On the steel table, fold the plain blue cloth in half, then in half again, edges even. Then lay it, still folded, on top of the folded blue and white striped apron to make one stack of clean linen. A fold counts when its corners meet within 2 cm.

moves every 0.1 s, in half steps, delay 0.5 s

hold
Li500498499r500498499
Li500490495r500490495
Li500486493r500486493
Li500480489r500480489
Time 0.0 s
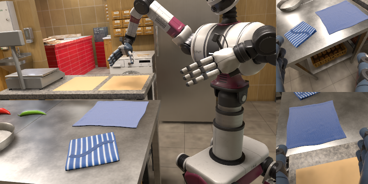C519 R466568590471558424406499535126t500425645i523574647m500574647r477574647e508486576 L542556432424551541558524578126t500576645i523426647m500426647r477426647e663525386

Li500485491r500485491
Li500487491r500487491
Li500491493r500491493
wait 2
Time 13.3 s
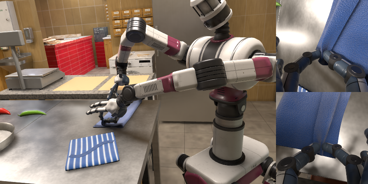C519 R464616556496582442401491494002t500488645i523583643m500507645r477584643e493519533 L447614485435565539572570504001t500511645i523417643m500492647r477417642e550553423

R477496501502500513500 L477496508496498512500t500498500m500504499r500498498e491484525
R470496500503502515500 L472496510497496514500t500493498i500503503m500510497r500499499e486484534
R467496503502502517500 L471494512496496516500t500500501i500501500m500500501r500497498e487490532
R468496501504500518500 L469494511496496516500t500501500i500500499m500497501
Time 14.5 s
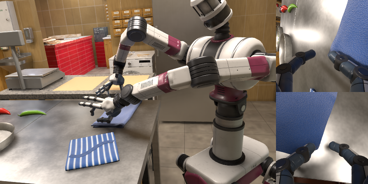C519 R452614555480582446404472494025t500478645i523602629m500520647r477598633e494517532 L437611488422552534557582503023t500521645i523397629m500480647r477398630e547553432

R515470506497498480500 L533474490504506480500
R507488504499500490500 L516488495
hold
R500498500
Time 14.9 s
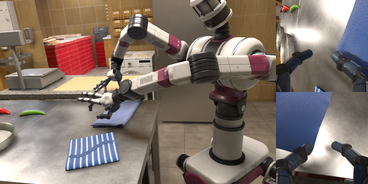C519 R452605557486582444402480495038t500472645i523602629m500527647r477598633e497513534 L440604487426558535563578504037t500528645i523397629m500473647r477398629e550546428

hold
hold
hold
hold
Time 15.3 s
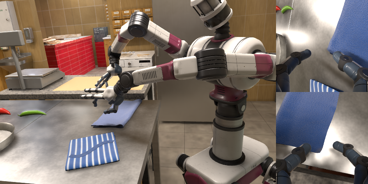C519 R455599558496582443401491494040t500470645i523602629m500528647r477598633e497512535 L446600485434565538571570504039t500529645i523397629m500472647r477398629e551545424

L500498500
hold
hold
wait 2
Re509474530
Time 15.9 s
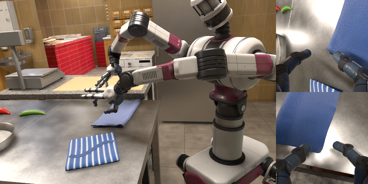C519 R455599558496582443401491494040t500470645i523602629m500528647r477598633e497512535 L446599485434565538571570504039t500529645i523397629m500472647r477398629e551545424

Re520450556
R500500500e525442575
Re526448578
Re527456580
Re525464580 L500500500501500498500
R499498493498504499500 L508498493501498498500
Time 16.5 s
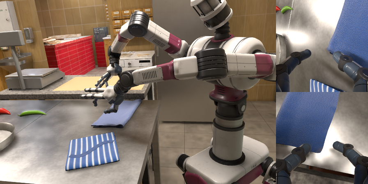C519 R454599558496582443401491494040t500470645i523602629m500528647r477598633e498510537 L446599485434565539571570504039t500529645i523397629m500472647r477398629e551545424

R497496485496508498500 L517494484504494497500
R496496470492516498500 L535490469507488495500
R491494457488524496500 L551486455511482492500
R490492447484530496500 L565480446512478491500
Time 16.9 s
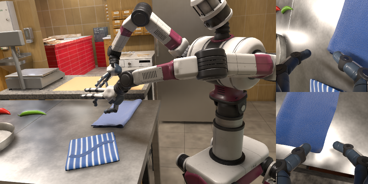C519 R454599558496582442401491494040t500470645i523602629m500528647r477598633e504498557 L446599485434565539571570504039t500529645i523397629m500472647r477398629e551545424

R487490443484534496500 L570478442515476490500e554432459
R488492441482536495500 L571478440516476488500
R488492441482536495500 L572480439514476487500
R489490440482534495500 L573480440514476487500
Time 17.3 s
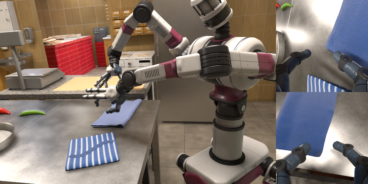C519 R454599554493580440400492500040t500470645i523602629m500528647r477598633e505497558 L449598482434565537573568509039t500529645i523397629m500472647r477398629e554541421

R489490440482534495500 L573478440514474487500
R488492441482534495500 L572478439514474487500
R488492441482534495500 L572480439514476487500
R489492440482534495500 L572480439516476488500
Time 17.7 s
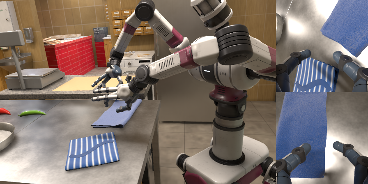C519 R451597543481573435403497524040t500470645i523602629m500528647r477598633e508495555 L463594470432566533574562528039t500529645i523397629m500472647r477398629e566527411

R488490439484536496500 L572478439516474488500
R488490439484536496500 L570478438514474487500
R489490440482534495500 L572480439514476487500
R489492440482534495500 L571480440514476487500
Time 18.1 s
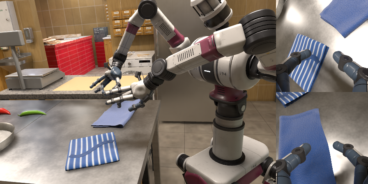C519 R448595530468566432412505547040t500470645i523602629m500528647r477598633e511493551 L478589457432568527571552547039t500529645i523397629m500472647r477398629e580519402

R488492441484534496500 L569480439514476487500
R492494443488534493500 L565482442514476487500
R497498451493534492500 L562484445513478489500
R504506459501534489500 L555488452510480490500
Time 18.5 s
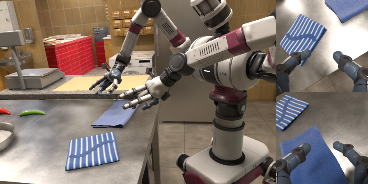C519 R445593518453559435427515567040t500470645i523602629m500528647r477598633e514492546 L493585444433571522565540565039t500529645i523397629m500472647r477398629e597516394

R511512467508534489500 L548492458509484491500
R514516474512532486500e547500450 L543494462509486491500
R518518475515532485500e539500466 L543496462509486491500
R517520477516532483500e536502467 L542494464508484493500
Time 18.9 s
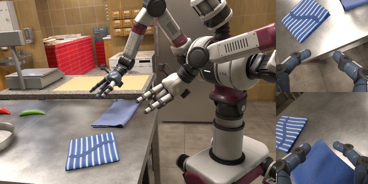C519 R443592506440555441446526580040t500470645i523602629m500528647r477598633e519492536 L507581432436574519555528579039t500529645i523397629m500472647r477398629e614517388

R516518479513528484500e533510461 L540496465508484493500
R510512485508518489500e517504482 L527498476
R503504495505506496500e496498507 L510500490
Re485492524
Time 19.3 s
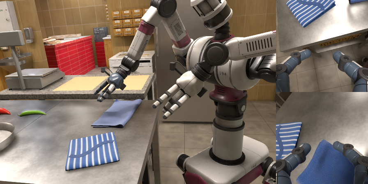C519 R444594499433562459469526591040t500470645i523602629m500528647r477598633e528492523 L518579422438577517546518587039t500529645i523397629m500472647r477398629e627521384

Re480490528 L499498502
Re479492530
Re479492530 L500500500
Re478494532
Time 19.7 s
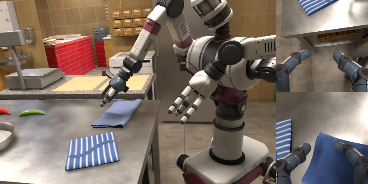C519 R447598495434572478490520597040t500470645i523602629m500528647r477598633e533493518 L526578415439578515538512592039t500529645i523397629m500472647r477398629e636525383

Re477494535
Re473496538
Re470496543
Re465498549
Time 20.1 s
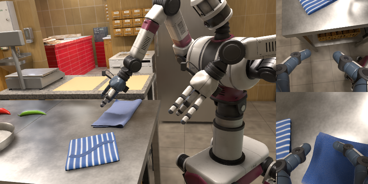C519 R447597495434572478489520597040t500470645i523602629m500528647r477598633e529491524 L526578416440578515538512592039t500529645i523397629m500472647r477398629e636525383

Re459504555
Re454508564
R500502500e447514574
Re440522581
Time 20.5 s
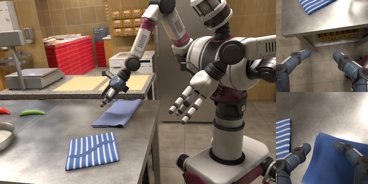C519 R447597495434572478489520597040t500470645i523602629m500528647r477598633e524490532 L526578415440578515538512592039t500529645i523397629m500472647r477398629e636524383

Re435534588
Re434544589
Re432558588
R501502498500502500500e440562574 L502500496501498498500e499504497
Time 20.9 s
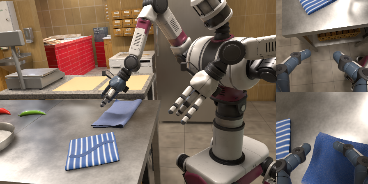C519 R447597495434572478489520597040t500470645i523602629m500528647r477598633e518491540 L526578415440578515538512592039t500529645i523397629m500472647r477398629e636525383

R507508492506514494500e466538513 L517498486504492497500e515522492
R512516482511524488500 L533496472507488495500e534532491
R517518473515530485500 L541496461508486493500e541538491
R517518473516532483500 L543496462508486493500e541540492
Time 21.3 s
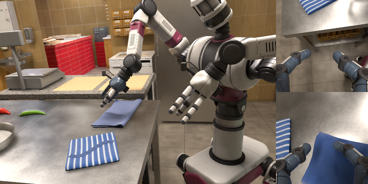C519 R447598495434572478489519598040t500470645i523602629m500528647r477598633e505497558 L526578415440578515538512592039t500529645i523397629m500472647r477398629e636525383

R514520478514530483500 L538496468508486493500e537536495
R512518477513526484500 L535496469507488495500e530532498
R511514483510520490500 L527496476505490496500e522530496
R507508490506514494500 L517498484502494496500
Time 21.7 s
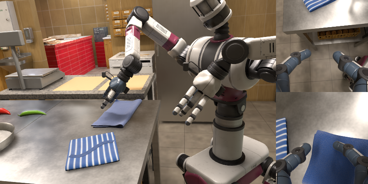C519 R448599494436576487499516599040t500470645i523602629m500528647r477598633e497505561 L529578413441579514534509594039t500529645i523397629m500472647r477398629e640528382

R502504496502508496500 L508498493502496496500
hold
hold
R500500500
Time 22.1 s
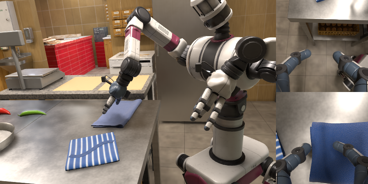C519 R452603489445583508521504598040t500470645i523602629m500528647r477598633e498507546 L537577405443581513524502597039t500529645i523397629m500472647r477398629e648536381

hold
hold
R502512501501500498500
R503526504500500496500
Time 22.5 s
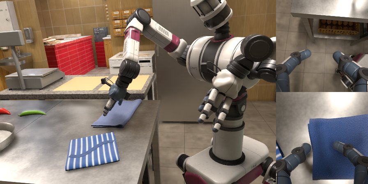C519 R453605488448584514528501596040t500470645i523602629m500528647r477598633e497508542 L540576403444582512521500598039t500529645i523397629m500472647r477398629e650539380

R502544505500502496500
R502552505498502495500
R503550504500502496500
R503540504
R501528503
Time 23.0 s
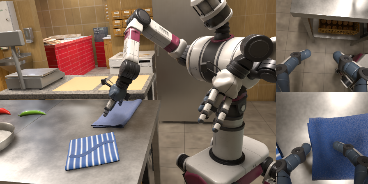C519 R453606488449585515528501596040t500470645i523602629m500528647r477598633e497509542 L540576403444582512521500598039t500529645i523397629m500472647r477398629e650538380

R501518503
R500508500
R500506500t500504500m500496500
R501506503m500495500
